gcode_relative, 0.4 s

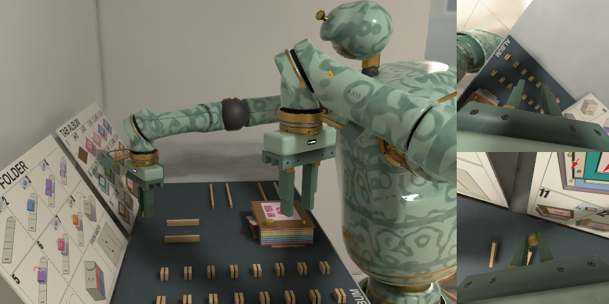R 653 -39 835, 1 1 -100, 50 -86 0, 20. L 369 346 998, 0 -1 -100, 85 53 0, 34. Base. Camera 521 1000 1266, -6 -96 -26, -100 7 0

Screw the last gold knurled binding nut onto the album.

T1 G91 G1 X-100.4 Y23.3 Z15.9 A-0.3 B0.1 C0.0 S11.9
